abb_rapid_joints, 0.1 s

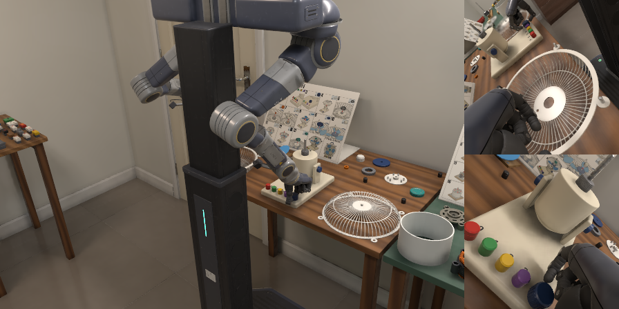R joints 14 -57 -15 98 9 -2 -29, 163 -86 27, 7 1 -100, 98 18 8, 23, tips 17 20 107, 17 72 108, 7 44 65, -10 41 58, -22 41 53. L joints -66 -51 75 76 86 -88 -122, 216 418 94, 0 0 -100, -1 100 0, 14, tips 17 -26 106, 17 -67 108, 6 -44 74, -10 -40 66, -22 -39 60. Torso joints 757. Base. Camera -843 -822 811, 63 64 -44, 69 -72 -6
T_ROB_R: MoveAbsJ [13.6,-57.4,-15.4,97.6,9.2,-1.6,-29.2], vmax, fine, tool0;
T_ROB_R: g_MoveTo 23.3;
T_ROB_R: Set_thumb [16.7,19.9,106.8];
T_ROB_R: Set_index [16.7,71.9,107.6];
T_ROB_R: Set_middle [6.6,44.3,65.4];
T_ROB_R: Set_ring [-9.8,40.9,58.2];
T_ROB_R: Set_little [-21.9,40.9,52.5];
T_ROB_L: MoveAbsJ [-65.7,-51.2,75.1,76.1,86.4,-87.9,-122.1], vmax, fine, tool0;
T_ROB_L: g_MoveTo 14.1;
T_ROB_L: Set_thumb [17.3,-26.3,106.4];
T_ROB_L: Set_index [17.2,-67.3,107.8];
T_ROB_L: Set_middle [6.1,-43.5,74.3];
T_ROB_L: Set_ring [-10.0,-40.0,66.4];
T_ROB_L: Set_little [-21.6,-38.9,60.0];
Set_torso [757.1];
Set_base [0.0,0.0,0.0];

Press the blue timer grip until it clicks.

T_ROB_R: g_MoveTo 23.9;
T_ROB_R: Set_thumb [16.3,20.3,106.3];
T_ROB_R: Set_index [16.4,73.2,107.8];
T_ROB_R: Set_middle [6.6,44.3,71.4];
T_ROB_R: Set_ring [-9.8,39.9,61.2];
T_ROB_R: Set_little [-20.9,38.9,57.5];
T_ROB_L: Set_thumb [17.3,-26.5,106.8];
T_ROB_L: Set_index [17.1,-67.3,107.8];
T_ROB_L: Set_middle [6.0,-43.6,75.0];
T_ROB_L: Set_ring [-10.0,-40.0,66.6];
T_ROB_L: Set_little [-21.4,-38.9,60.0];
